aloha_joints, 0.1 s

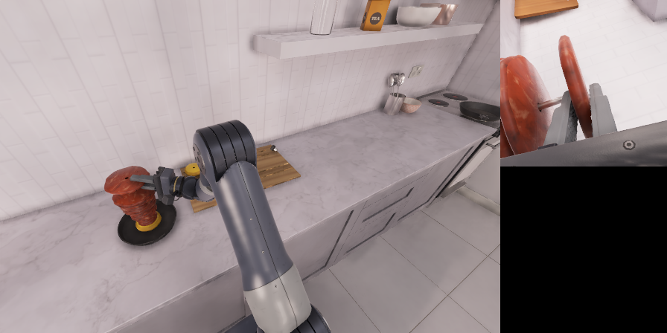R joints -3 48 91 -59 -74 125, 621 217 241, 51 85 12, -6 -10 99, 16. Torso joints 579. Base. Camera 18 114 701, 69 -36 -63, -46 -89 0
[-0.057, 0.831, 1.592, -1.028, -1.293, 2.179, 0.14, 0.579, 0.000, 0.000, 0.000]

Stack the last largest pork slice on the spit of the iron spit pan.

[-0.055, 0.830, 1.591, -1.055, -1.260, 2.191, 0.14, 0.579, 0.000, 0.000, 0.000]
